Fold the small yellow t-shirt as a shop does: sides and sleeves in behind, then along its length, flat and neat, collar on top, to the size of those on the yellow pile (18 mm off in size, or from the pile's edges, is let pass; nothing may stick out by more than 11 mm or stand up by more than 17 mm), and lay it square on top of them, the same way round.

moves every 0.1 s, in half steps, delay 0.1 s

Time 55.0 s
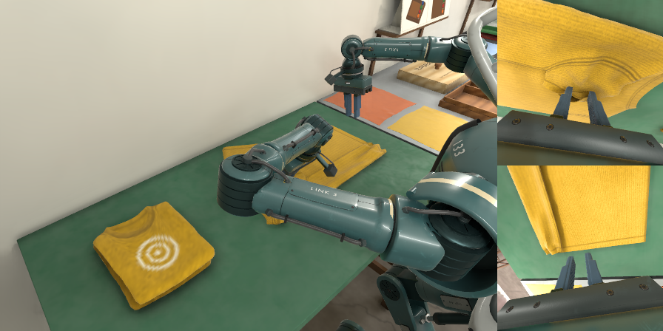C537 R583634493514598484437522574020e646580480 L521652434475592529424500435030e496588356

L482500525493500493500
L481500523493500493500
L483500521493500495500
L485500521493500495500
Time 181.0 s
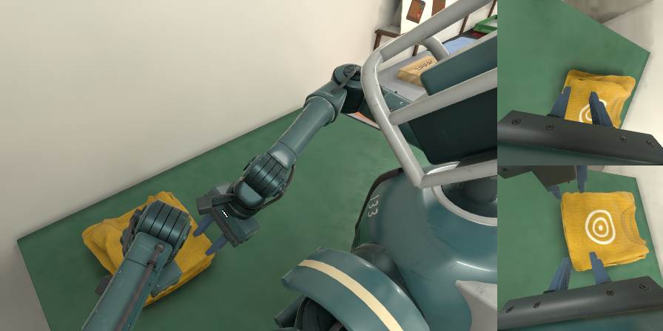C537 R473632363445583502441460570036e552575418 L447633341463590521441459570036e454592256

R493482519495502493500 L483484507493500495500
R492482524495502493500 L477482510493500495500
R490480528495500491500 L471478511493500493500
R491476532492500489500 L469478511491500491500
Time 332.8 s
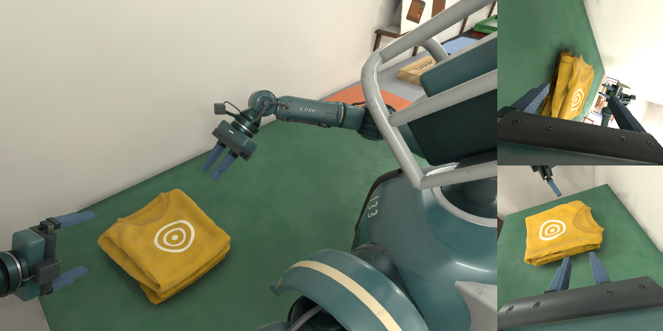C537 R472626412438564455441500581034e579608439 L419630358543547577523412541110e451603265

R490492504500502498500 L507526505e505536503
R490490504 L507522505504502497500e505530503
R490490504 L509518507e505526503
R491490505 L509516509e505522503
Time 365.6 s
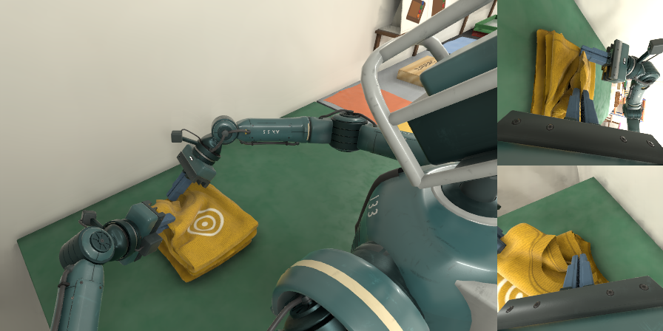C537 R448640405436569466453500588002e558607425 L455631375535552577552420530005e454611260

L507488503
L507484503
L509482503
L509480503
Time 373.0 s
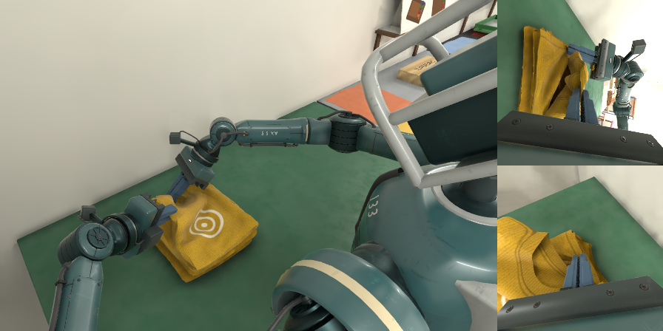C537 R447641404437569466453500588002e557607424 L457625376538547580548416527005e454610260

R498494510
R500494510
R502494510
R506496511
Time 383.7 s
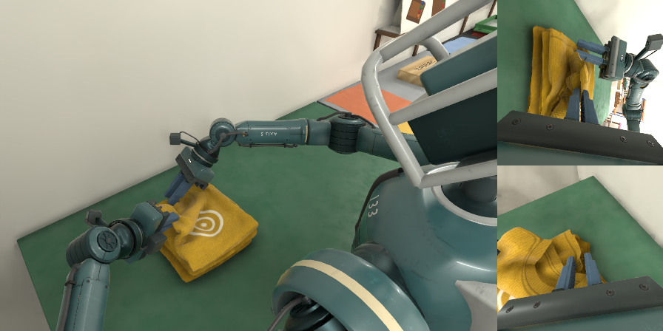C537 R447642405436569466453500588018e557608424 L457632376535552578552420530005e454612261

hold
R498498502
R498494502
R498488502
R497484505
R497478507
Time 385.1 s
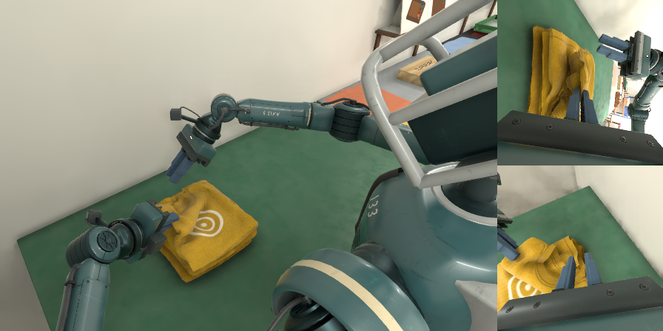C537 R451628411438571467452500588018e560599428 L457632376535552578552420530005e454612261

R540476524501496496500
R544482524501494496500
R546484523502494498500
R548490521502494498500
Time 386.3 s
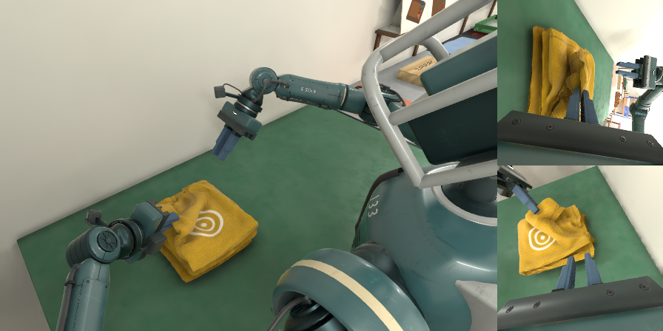C537 R480622423447577463442500582018e582599441 L457632376535552578552420530005e454612261

R535504505501496496500
R531506505502496498500
R525506504502496498500
R521504503
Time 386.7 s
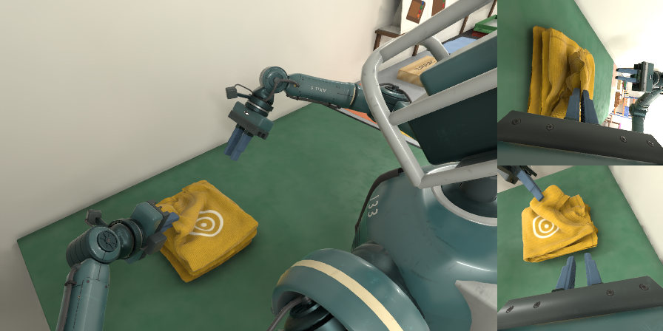C537 R487623424450578463440500580018e587599443 L457632376535552578552420530005e454612261

R516502502502498498500
R510502502
R506500501
hold
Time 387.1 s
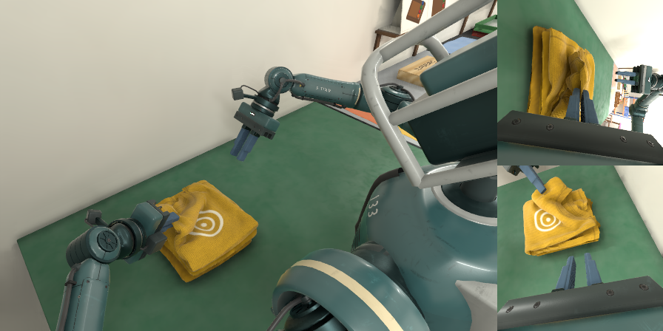C537 R490624424451579463439500579018e589599444 L457632376535552578552420530005e454612261

hold
hold
R500500500498500500516
R500502500498502500500
R498502500498504498500
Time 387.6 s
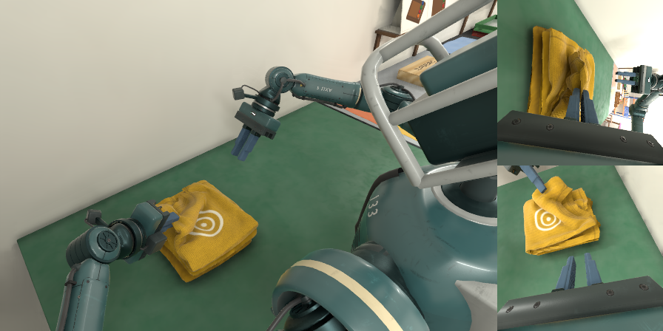C537 R490624424451579462439500579026e589599444 L457632376535552578552420530005e454612261

R498502498495504497500
R495502497493506495500
R495502497491510495500
R495502497489512496500
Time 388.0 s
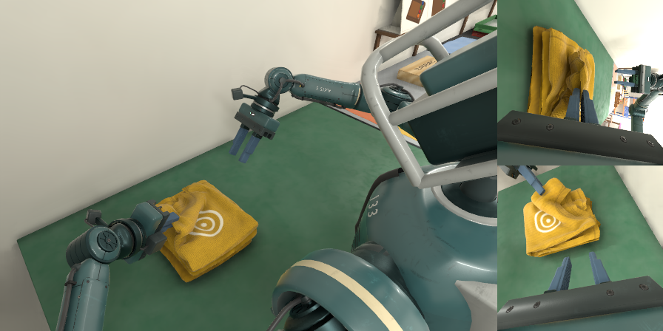C537 R489624424452579461443505582034e588600443 L457632376535552578552420530005e454612261

R495504497489512494500
R493504497487514492500
R493506495487516492500
R493506495485518492500
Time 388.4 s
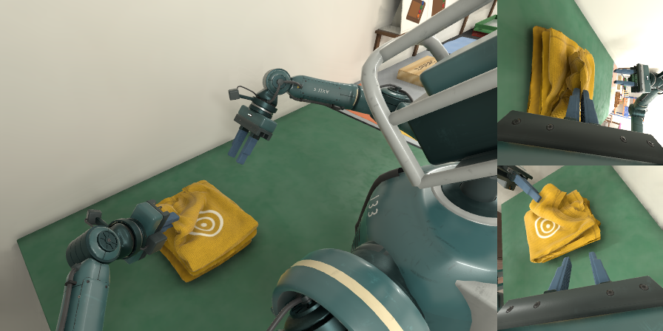C537 R488625423452577459452515586034e587600443 L457632376535552578552420530005e454612261

R493506495482518491500
R491506495482520489500
R491506493482520489500
R489506494480522489500
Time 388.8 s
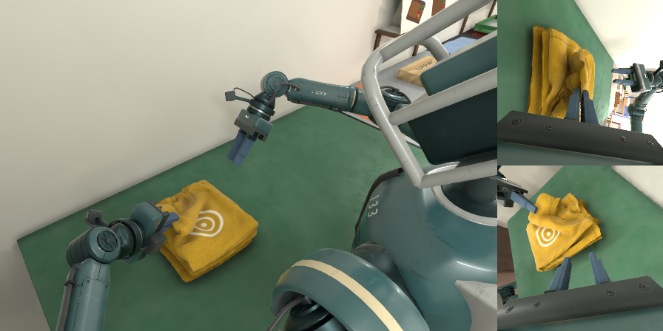C537 R486626422451575456468532589034e586601442 L457632376535552578552420530005e454612261

R489506496480522489500
R489506496480524489500
R489506494480524489500
R489506494478524489500
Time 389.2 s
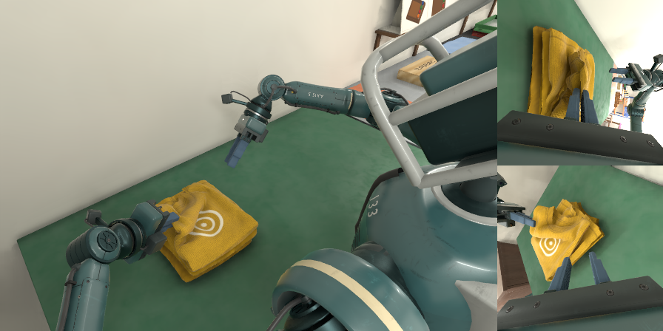C537 R484627421450573453484545588034e585602442 L457632376535552578552420530005e454612261

R489506494478524489500
R489506494478524487500
R489506494478524487500
R489506496480522489500
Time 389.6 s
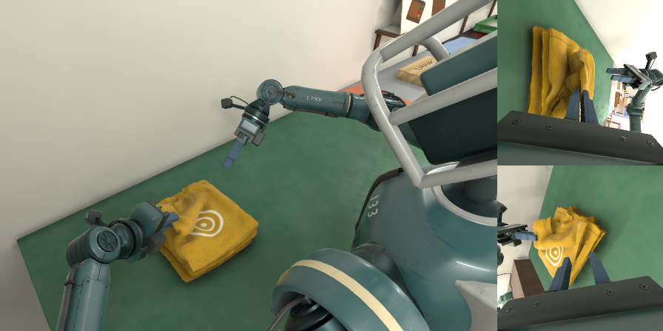C537 R482629420448569451503560580034e584604441 L457632376535552578552420530005e454612261

R491506495480522489500
R491504495480522489500
R489506496480522489500
R489506496482520489500
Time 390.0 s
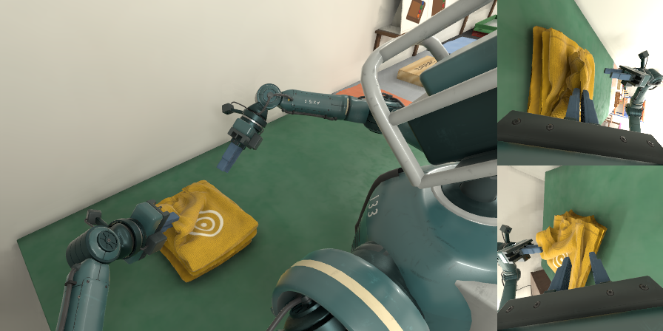C537 R480630419445566449521570568034e584605441 L457632376535552578552420530005e454612261

R491506495482520491500
R493504495485518492500
R493506497487516492500
R491504497487514492500
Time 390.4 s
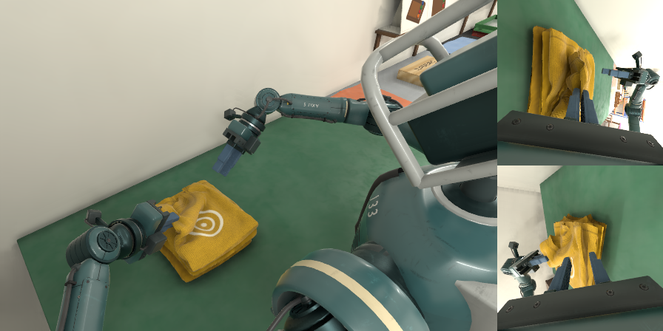C537 R478631418442564449536576554034e584606441 L457632376535552578552420530005e454612261

R493504497487514494500
R494502499489512496500
R496502499491510495500
R496502499493508495500
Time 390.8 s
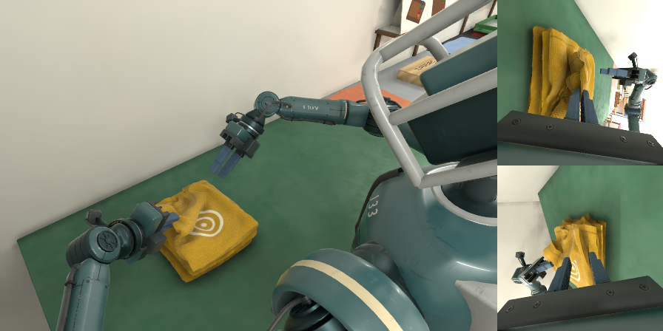C537 R476632417440562449544578544034e583607441 L457632376535552578552420530005e454612261

R498502498495506497500
R498500498496504499500
R498500500498502498500
R500500500
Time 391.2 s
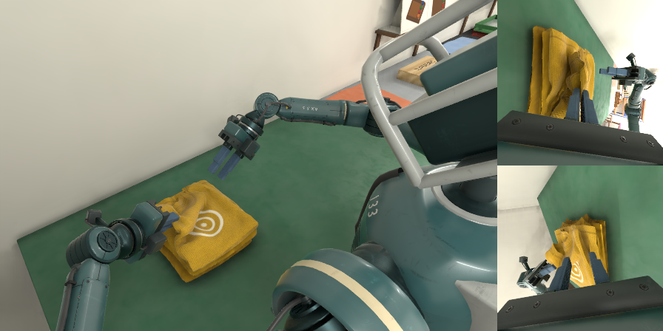C537 R476632417440561449547579540034e583607441 L457632376535552578552420530005e454612261

hold
R500500500
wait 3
L500498502
L499496504498500498500
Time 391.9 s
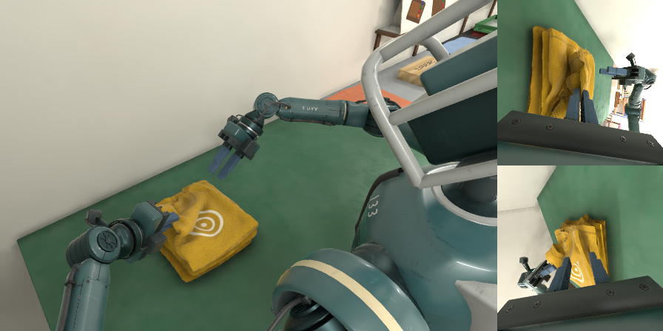C537 R476632417440562449547579540034e583607441 L457632376535552578552420530005e454612261

L499494504
L497492507
L497490509500502498500
L496488511
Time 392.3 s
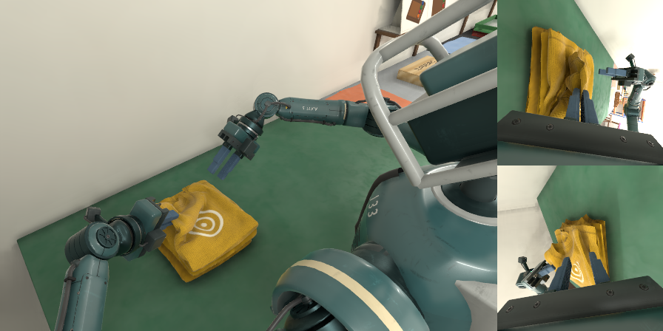C537 R476632417440562449547579540034e583607441 L457630377536553577552420531005e454613263

L494488511498500498500
L494488513498500498500
L492490513497500496500
L490492516495500495500
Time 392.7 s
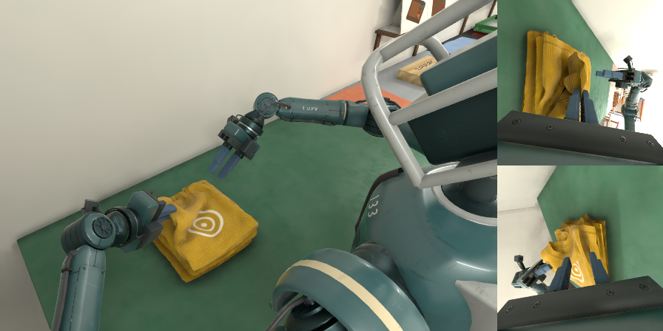C537 R476632417440562449547579540034e583607441 L455628380537553576550420532005e452615267

L488494516495500495500
L486500516495502495500
L486504514495502495500
L486508512493500493500
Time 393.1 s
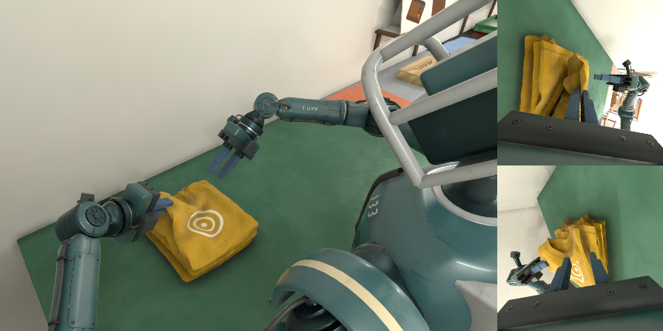C537 R476632417440562449547579540034e583607441 L453627383540555574547419534005e451617274

L486510512493500493500
L485512510493502493500e495500521
L487516508493502493500
L487516506495500495500
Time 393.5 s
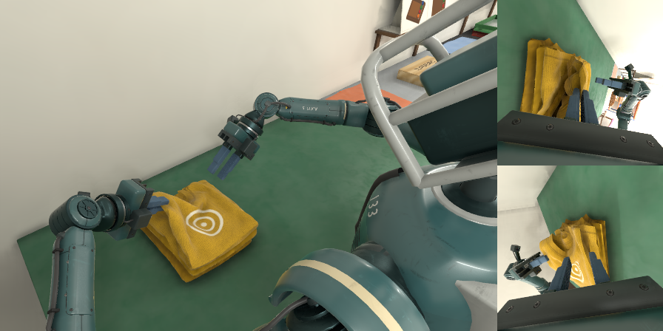C537 R476632417440562449547579540034e583607441 L450629386544556570543418538005e450617279

L491518505495500495500
L490518504493500493500
L490518502493502493500
L492518501495502495500
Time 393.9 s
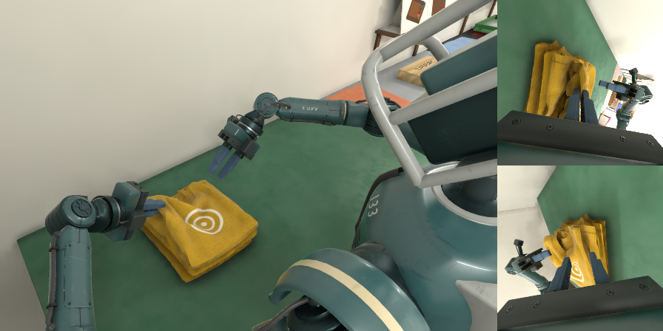C537 R476632417440562449547579540034e583607441 L448633386547557567539418542005e450619282

L494518501497500496500
L496518501497500496500
L496516501495500497500
L496514501495500497500
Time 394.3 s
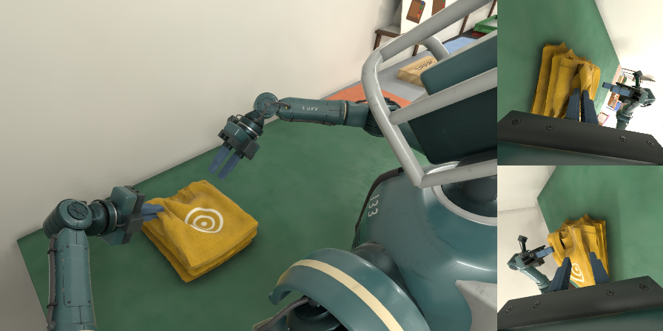C537 R476632417440562449547579540034e583607441 L446637387549558566537418544005e450620284

L498512498
L498510498498500498500
L496508501498500498500
L498506500
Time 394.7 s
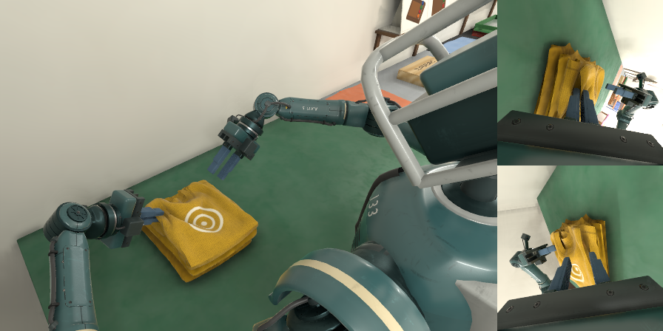C537 R476632417440562449547579540034e583607441 L446640386550558564536419546005e450621284

L500504500500500498500
hold
hold
R500500500500500500497
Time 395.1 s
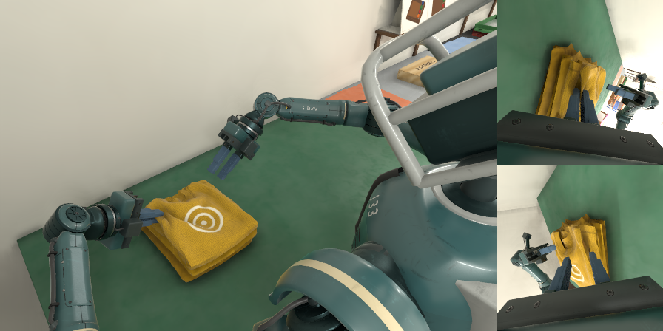C537 R476632417440562449547579540034e583607441 L446640386551558564535418546005e450621284

hold
R498500498502500498500
R495500497505500495500
R493500497507498493500
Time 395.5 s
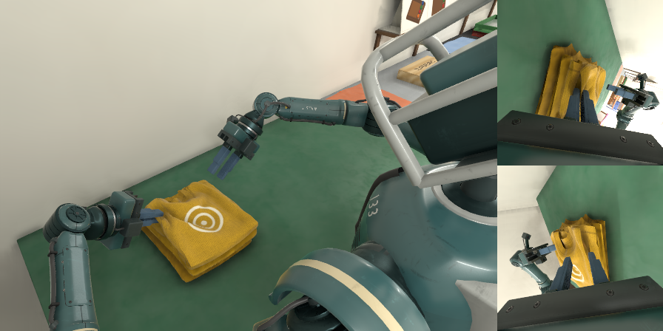C537 R475632417441563450548577541031e582606440 L446640386550558564535419546005e450621284

R493500497507498493500
R491500497509498491500
R491498497509498491500
R491498495510496488500
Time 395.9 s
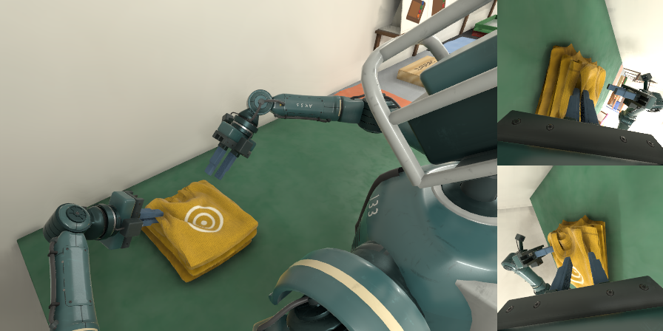C537 R474632416446570453552572546031e578602439 L446640386550558564535419546005e450621284

R489498496512496488500
R489500494512496486500
R489500496512498486500
R489500496514498486500
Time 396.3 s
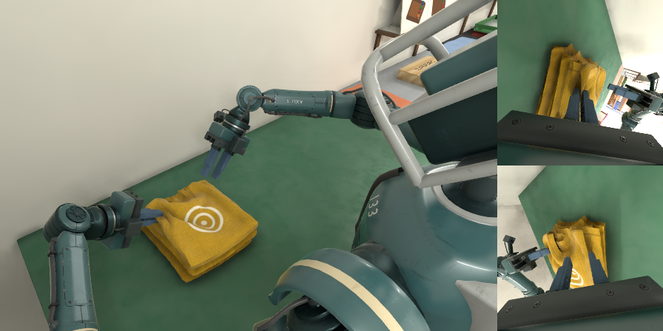C537 R471632415455579458558562553031e571597436 L446640386550558564535419546005e450621284

R491500495514496486500
R491500495514496486500
R491502497516496483500
R491502497516496483500
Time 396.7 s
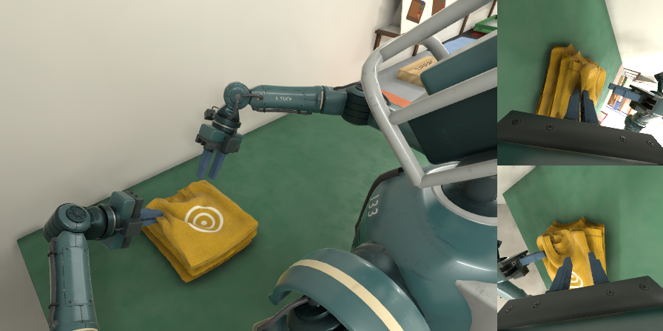C537 R469632414465587466562549561031e563591431 L446640386550558564535419546005e450621285

R493502497514496486500
R495506497514496488500
R495508497514496488500
R497512496514496488500
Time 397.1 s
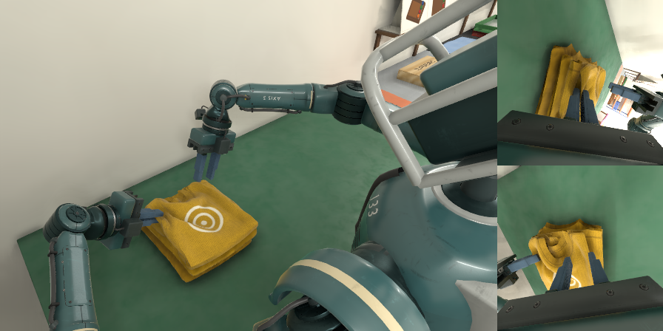C537 R468633413475593474565536567031e556588426 L446640386550558564535419546005e450621285

R498516498512496488500
R498522500512496488500
R498522500511498490500
R500522498507498495500
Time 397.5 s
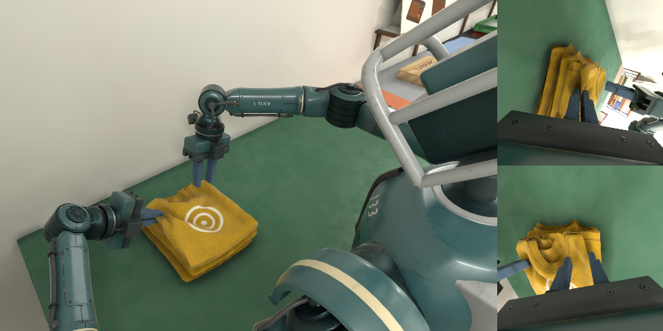C537 R468637413484597482565524572031e551587421 L446640386550558564535419546005e450621284

R499522496
R497520496
R498518498
R500512500
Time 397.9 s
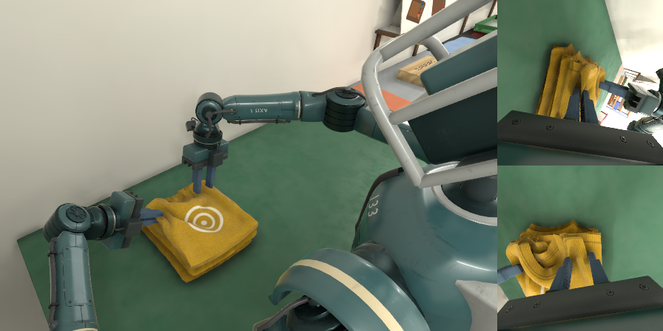C537 R468641412485597483565523572031e551589420 L446640386550558564535418546005e450621284

R500506500
R500502500
hold
hold
R500502500500500500494
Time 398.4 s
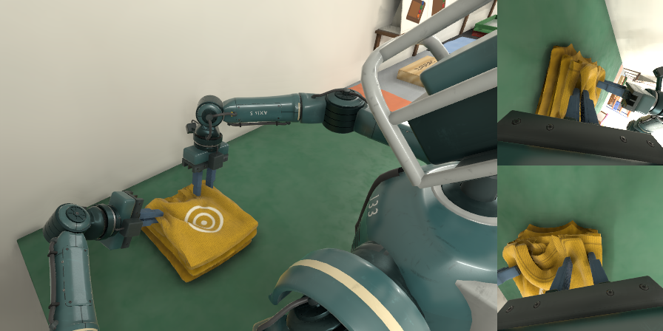C537 R468642412485597483565523572031e551590420 L446640386550558564535419546005e450621284

R502502502
R505502503500500500494
R505502505
R505502507500500500494
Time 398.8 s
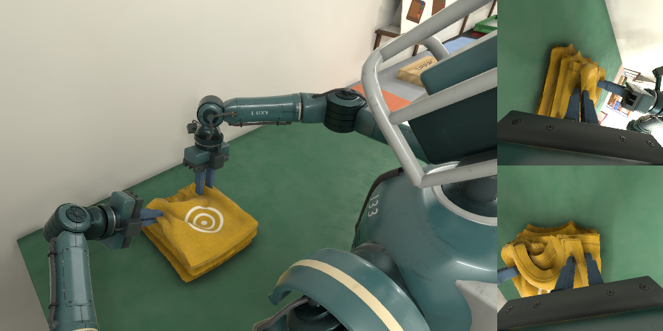C537 R468643413485597483565523572021e552590421 L446640386550558564535419546005e450621284

R505504507
R505504507500500498495
R505502505
R505502503502500500497
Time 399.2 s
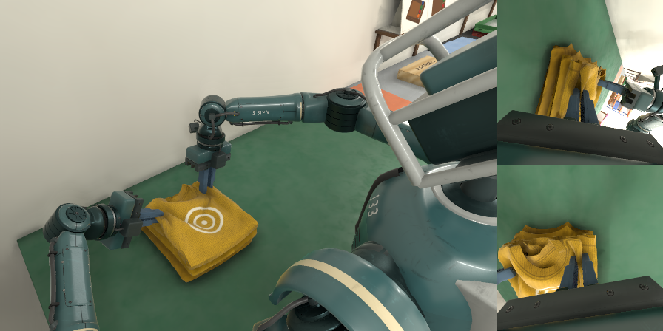C537 R469643414485597483565523572010e552590422 L446640386550558564535418546005e450621284

R505502503
R503502504500500500497
hold
hold
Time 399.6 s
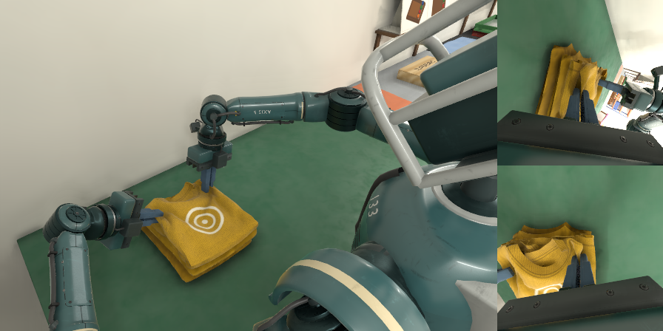C537 R470643415485597483565523572004e553590422 L446640386550558564535418546005e450621284

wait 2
R500500500500502500504
R500498500498502502500 L500498500
R500496500496502503500
R500494500495502505500 L500496500
R500490500493504507500 L500496500
